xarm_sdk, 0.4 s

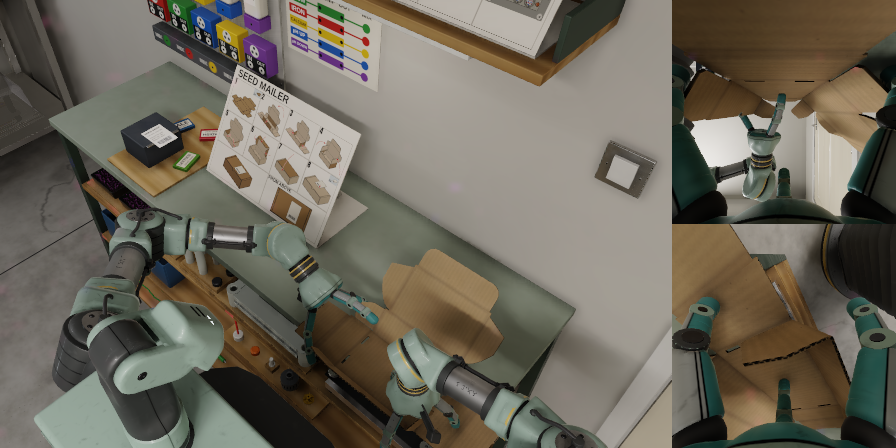R 431 -86 10, 10 0 -99, -51 86 -5, 142, tips 0 -83 146, 71 41 146, -72 42 146. L 476 103 50, 0 -84 -54, 86 27 -43, 142, tips 0 103 132, 89 -51 133, -88 -51 134. Base. Camera -66 -347 1106, 51 47 -72, 68 -73 0
right.set_servo_cartesian([431.3, -85.9, 9.7, -177.0, 4.9, -148.9])
right.set_gripper_position(850)
right.move_thumb(0.0, -82.7, 146.2)
right.move_index(70.6, 40.6, 146.2)
right.move_middle(-71.8, 41.8, 145.8)
left.set_servo_cartesian([475.8, 102.8, 49.7, -141.5, 46.8, 137.7])
left.set_gripper_position(850)
left.move_thumb(0.0, 103.0, 132.3)
left.move_index(88.8, -50.7, 133.4)
left.move_middle(-87.8, -50.7, 134.1)
base.move(0.0, 0.0, 0.0)

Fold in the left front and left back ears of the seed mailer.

right.set_servo_cartesian([429.6, -87.0, 1.7, -177.7, 3.3, -148.9])
right.set_gripper_position(800)
right.move_thumb(0.0, -76.7, 148.2)
right.move_index(70.7, 40.6, 146.2)
right.move_middle(-65.8, 37.8, 148.8)
left.set_servo_cartesian([474.3, 106.1, 47.7, -143.4, 45.9, 136.1])
left.move_thumb(0.0, 97.0, 136.3)
left.move_index(81.0, -46.8, 138.7)
left.move_middle(-77.8, -44.8, 140.6)
